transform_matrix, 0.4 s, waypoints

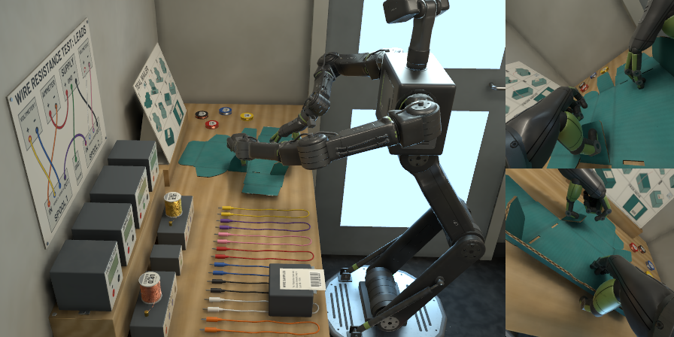R 398 -173 14, -1 0 -100, 99 -13 -1, 63, tips 14 22 124, 21 104 124, 4 96 121, -12 107 122, -29 104 102. L 571 -104 39, 10 -45 -89, -20 87 -46, 28, tips 15 -17 106, 16 -77 108, 6 -43 74, -9 -41 66, -21 -39 59. Base. Camera 486 1630 1051, 2 -85 -53, -100 -3 0
right matrix: 0.129 0.992 -0.008 0.398 0.992 -0.129 -0.002 -0.173 -0.003 -0.008 -1.000 0.014; gripper: 0.063; thumb: 0.014 0.022 0.124; index: 0.021 0.104 0.124; middle: 0.004 0.096 0.121; ring: -0.012 0.107 0.122; little: -0.029 0.104 0.102
left matrix: -0.975 -0.197 0.103 0.571 -0.222 0.866 -0.447 -0.104 -0.001 -0.459 -0.888 0.039; gripper: 0.028; thumb: 0.015 -0.017 0.106; index: 0.016 -0.077 0.108; middle: 0.006 -0.043 0.074; ring: -0.009 -0.041 0.066; little: -0.021 -0.039 0.059
base: 0.000 0.000 0.000

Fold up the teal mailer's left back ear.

right matrix: 0.126 0.989 -0.077 0.392 0.992 -0.126 -0.001 -0.174 -0.011 -0.076 -0.997 -0.003; gripper: 0.048; thumb: 0.015 0.024 0.124; index: 0.020 0.100 0.125; middle: 0.003 0.093 0.123; ring: -0.012 0.106 0.122; little: -0.029 0.105 0.102
left matrix: -0.975 -0.198 0.104 0.570 -0.224 0.865 -0.449 -0.116 -0.001 -0.461 -0.888 0.021; thumb: 0.016 -0.016 0.106; index: 0.016 -0.076 0.107
